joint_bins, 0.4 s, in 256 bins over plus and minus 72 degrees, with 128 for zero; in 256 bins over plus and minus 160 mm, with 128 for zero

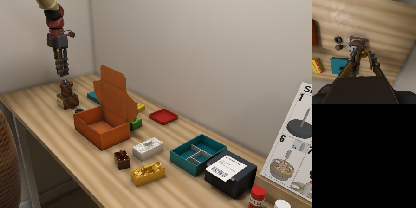R joints -16 33 22 80 0 44 -156, 661 183 170, 0 0 -100, 15 99 0, 25. Torso joints 364. Base. Camera -283 -847 625, 80 43 -43, 48 -88 2

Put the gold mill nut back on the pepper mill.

132 124 130 133 128 124 112 1 128 128 128 128
